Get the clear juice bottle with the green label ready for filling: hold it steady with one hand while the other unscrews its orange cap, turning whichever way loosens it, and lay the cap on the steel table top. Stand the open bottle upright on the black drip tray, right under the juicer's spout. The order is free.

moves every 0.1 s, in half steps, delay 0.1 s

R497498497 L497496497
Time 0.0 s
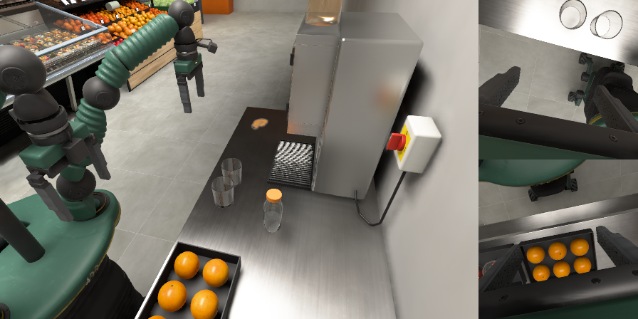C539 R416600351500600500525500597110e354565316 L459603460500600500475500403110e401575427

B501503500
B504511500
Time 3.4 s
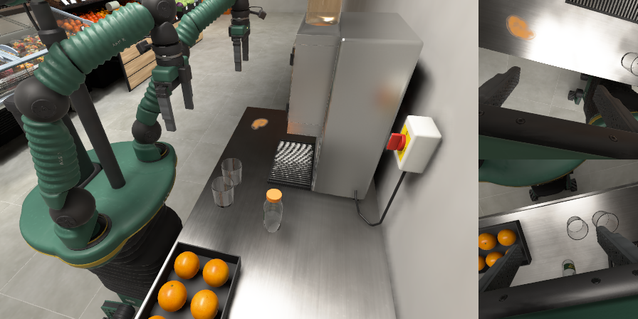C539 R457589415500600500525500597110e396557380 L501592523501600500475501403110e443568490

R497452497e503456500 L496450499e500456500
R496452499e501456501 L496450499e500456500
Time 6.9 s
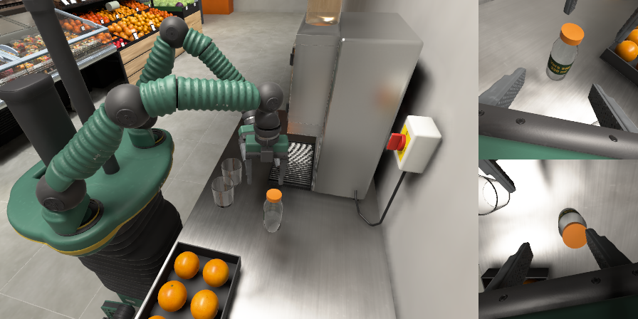C539 R517638396499600499600500491080e440565382 L517648421517562423403495475095e449552483

R517518492500514497500 L502522465492508491500
hold
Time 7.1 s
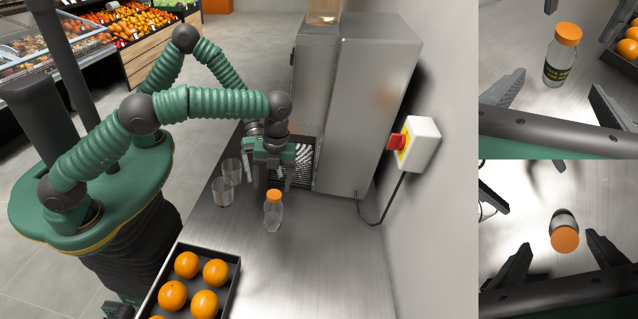C539 R521643395499600500598501482080e443569382 L518654415515557419402498480095e455557484

L497496497
hold
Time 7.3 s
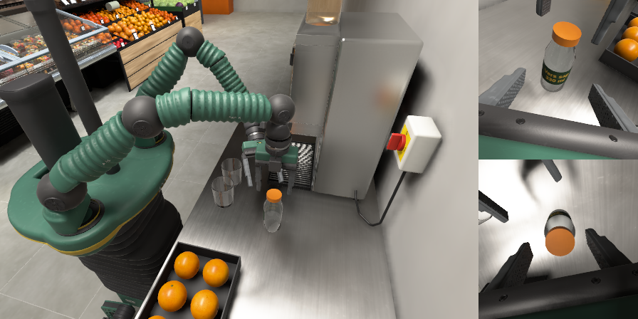C539 R522643395500600499598500479080e444570382 L518655413515556418402500482095e457559485

hold
hold
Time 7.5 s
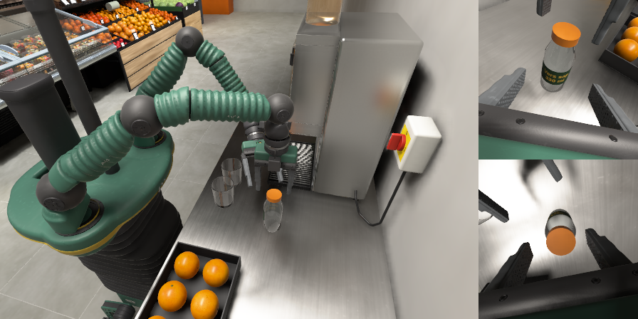C539 R522643395500600499598500479080e444570382 L518655413515556418402500482095e457559485

hold
R496494499
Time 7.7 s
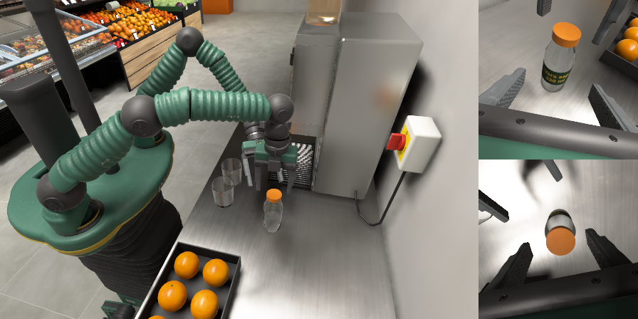C539 R522643395500600499598500480080e444570382 L518655413515556418402500482095e457559485

R494494497 L496494499
hold
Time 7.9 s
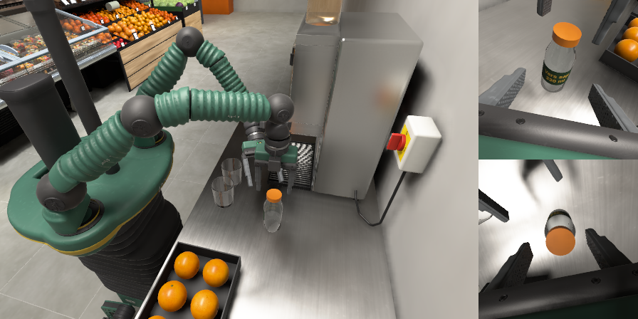C539 R522643395500600499598500480080e444570382 L518655413515556418402500482095e457559485

hold
L499496499
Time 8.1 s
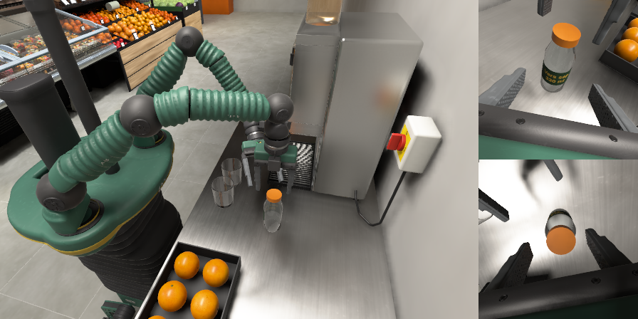C539 R521643395500600499598500480080e444570382 L518655413515556418402500482095e457558485

hold
R497496500500512500488 L500502489500500500487
R496496499500546500500 L506520460493500499500
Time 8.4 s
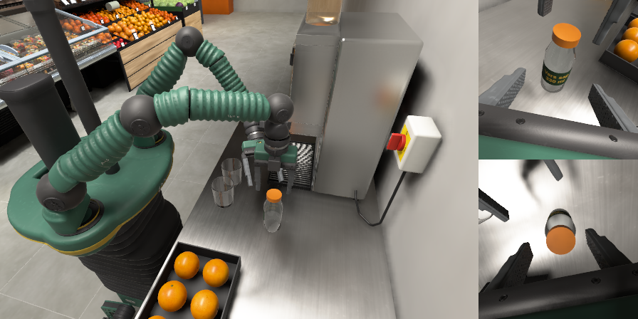C539 R521643395500600499598500480080e444570382 L518655413515556418402500482095e457558485

R496498499500578500500 L512540432486500497500
R499498499500594500500 L516552417482500496500
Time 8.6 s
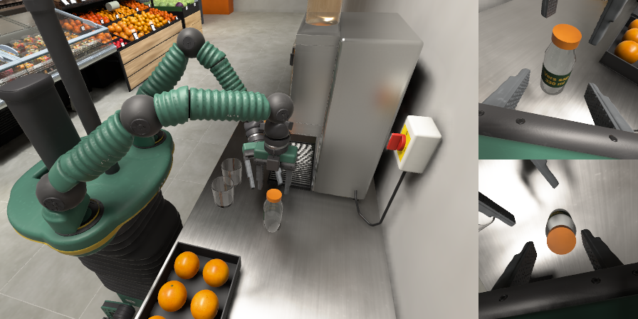C539 R521643395500600499591500459068e444570384 L519658408515553416402500482082e463564485

R500502497500584500500 L516552414479500496500
R499516493500548500500 L512546424479498496500
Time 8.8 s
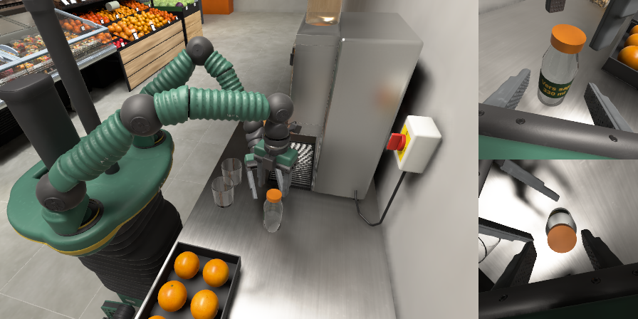C539 R521643395500600499577500436068e444570384 L521662401516548414402500482082e467569486

R499528490501516499500 L508536439482498496500
R497528491 L503524458486498497500
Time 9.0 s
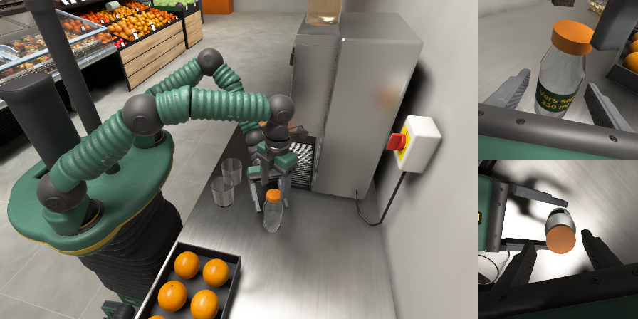C539 R522645395499600499563500422068e444570385 L522667393516541410402499482082e473578486

R496520496 L502514473492500497500
R496510499 L500504486
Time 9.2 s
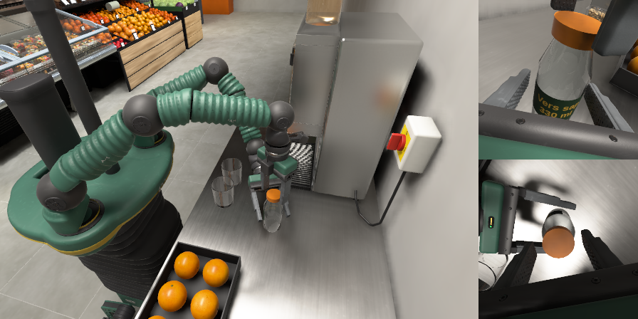C539 R522648394500600500562500421068e444570385 L523671388517536408402499482082e476585486

hold
L496496499500498500500
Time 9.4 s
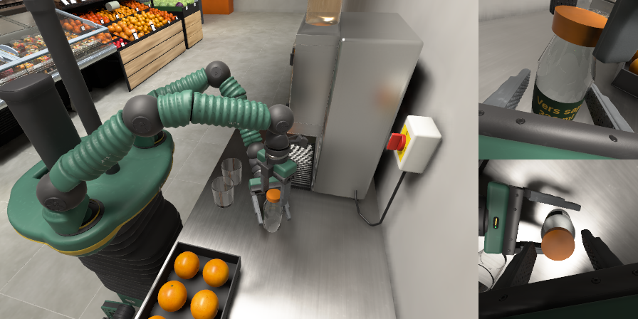C539 R522650394500600500562500421068e444571385 L524672387517535408402500482082e477587486

hold
hold
